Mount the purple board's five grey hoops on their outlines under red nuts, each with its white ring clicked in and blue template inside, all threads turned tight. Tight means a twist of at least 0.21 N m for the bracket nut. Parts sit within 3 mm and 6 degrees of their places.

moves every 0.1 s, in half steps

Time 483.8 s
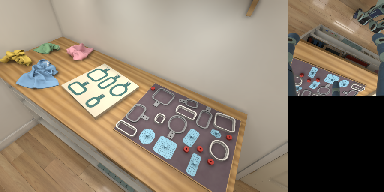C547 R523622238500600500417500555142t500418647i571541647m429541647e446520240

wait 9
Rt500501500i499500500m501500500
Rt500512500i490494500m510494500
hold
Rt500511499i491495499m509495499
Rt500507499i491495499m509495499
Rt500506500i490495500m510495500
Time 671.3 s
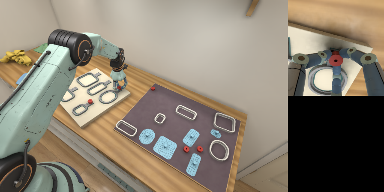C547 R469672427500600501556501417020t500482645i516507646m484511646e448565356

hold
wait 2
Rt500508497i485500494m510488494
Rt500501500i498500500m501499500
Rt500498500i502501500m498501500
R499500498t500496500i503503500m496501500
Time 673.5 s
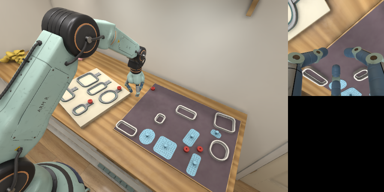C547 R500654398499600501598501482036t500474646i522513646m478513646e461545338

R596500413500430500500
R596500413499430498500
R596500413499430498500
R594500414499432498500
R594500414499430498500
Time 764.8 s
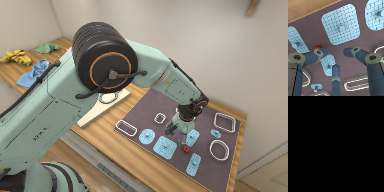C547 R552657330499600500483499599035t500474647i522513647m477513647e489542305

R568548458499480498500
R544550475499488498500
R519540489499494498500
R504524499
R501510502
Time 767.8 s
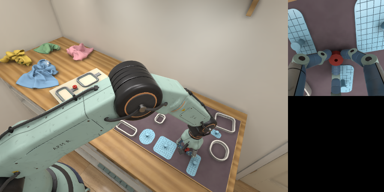C547 R564677326500600500472500596021t500482646i516509646m483510646e501560304

R500468500
R500448500
R500438500
R500446500
R500462500
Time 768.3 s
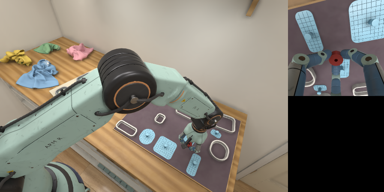C547 R564664326500600501472500596021t500482646i516509646m483510646e497552303

R500480500
hold
hold
hold
B500501500
B500505500
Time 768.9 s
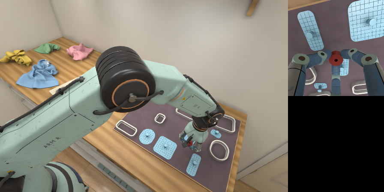C547 R563662326500600500472500596021t500482646i516509646m483510646e496551303

B500511500
B500517500
B500521500
B500525500
B500529500
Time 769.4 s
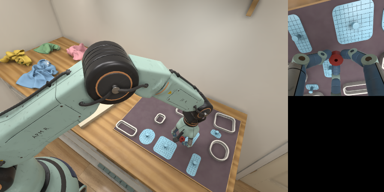C547 R554662331500600501472500596021t500482646i516509646m483510646e488551308

B500533500
B500534500
B500535500
B500536500
B500535500
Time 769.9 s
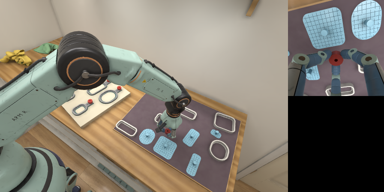C547 R538662342500600500472500596021t500482646i516509646m483510646e472551318

B500533500
B500531500
B500528500
B500524500
Ri485489491m516492492 B500519500
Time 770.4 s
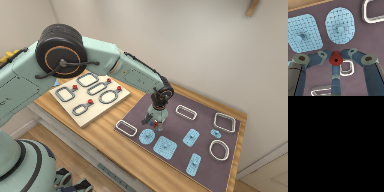C547 R524662350500600500472500596021t500482646i516509646m483510646e458551326

B500514500
B500509500
hold
hold
hold
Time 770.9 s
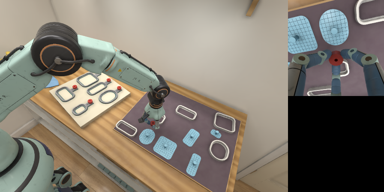C547 R522662352500600500472500596021t500482646i516509646m483510646e454551329

hold
hold
R491488508500496500500
R483476521500488500500
R463474545500476500500
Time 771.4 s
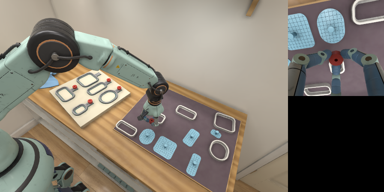C547 R519659355500600501466500594021t500482646i516509646m483510646e453549329

R442480568500462500500
R426488587500452500500
R420494595500446500500
R416498600500444500500
R415500599499444503500
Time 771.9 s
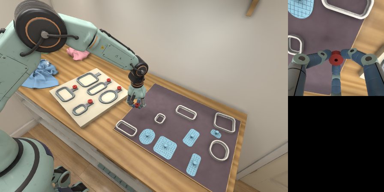C547 R498656380501600500426500567021t500482646i516509646m483510646e441542341

R415500599499444503500
R415500599501446502500
R415500599501446502500
R418500599501444502500
R416502600501444502500
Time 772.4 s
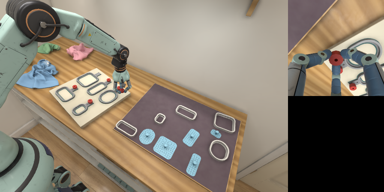C547 R475656408500600500402500520021t500482646i516509646m483510646e430543354

R416500598503446501500
R416500598503446501500
R416500598501444502500
R416502598501444502500
R415502599501446502500
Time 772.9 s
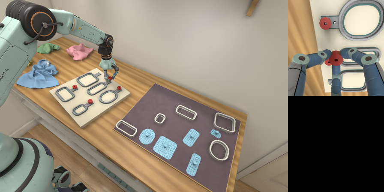C547 R452657435499600500406499467021t500482646i516509646m483510646e419550368

R415500599503446501500
R418502599503446501500m514491492
R418508599501444502500
R418516597500446500500
R435532575502458499500
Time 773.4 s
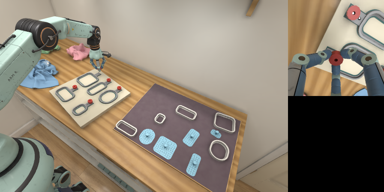C547 R429659462500600499434499425021t500482646i516509646m483510646e407568382

R455548552503470501500
R477546527503484501500
R492536510
R500520500
R502506499
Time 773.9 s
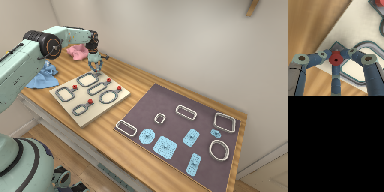C547 R425668467500600500442500418021t500482646i516509646m483510646e404580387

hold
hold
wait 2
R502498499
R503496498
Ri484490490
